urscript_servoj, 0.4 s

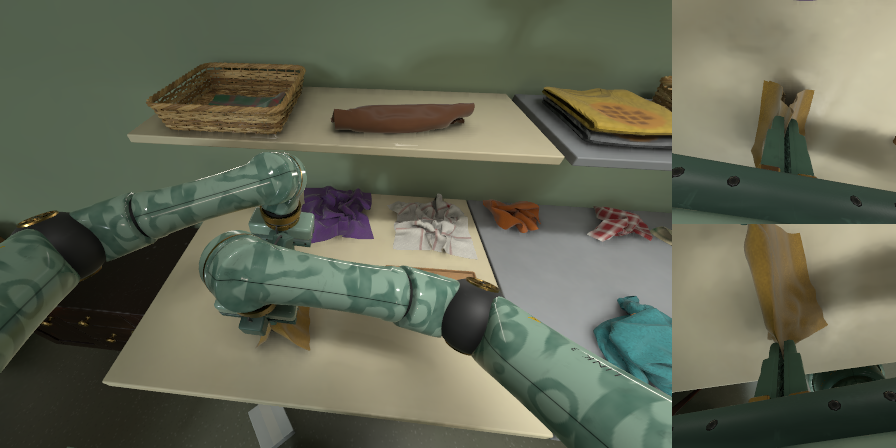R joints 60 -12 -78 95 94 -134 143, 329 146 958, 18 8 -98, 1 -100 -8, 3. L joints 71 32 -74 101 111 -124 -72, 461 147 957, 1 7 -100, 0 -100 -7, 3. Torso joints 371. Base. Head 6 46. Camera 135 8 1408, 69 7 -72, 10 -99 0
servoj([1.0559, -0.2066, -1.3686, 1.6587, 1.6373, -2.3301, 2.5014]) # right
rq_move(248) # right
servoj([1.2444, 0.5527, -1.2899, 1.7599, 1.9440, -2.1619, -1.2571]) # left
rq_move(249) # left
set_torso([0.371])
set_base([0.000, 0.000, 0.0000])
set_head([0.1006, 0.8001])

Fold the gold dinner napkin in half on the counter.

servoj([1.0499, -0.2718, -1.3449, 1.6448, 1.5790, -2.2738, 2.4931]) # right
rq_move(244) # right
servoj([1.3268, 0.6275, -1.3587, 1.8424, 2.0493, -2.2445, -1.1727]) # left
rq_move(248) # left
set_base([0.000, 0.000, 0.0001])
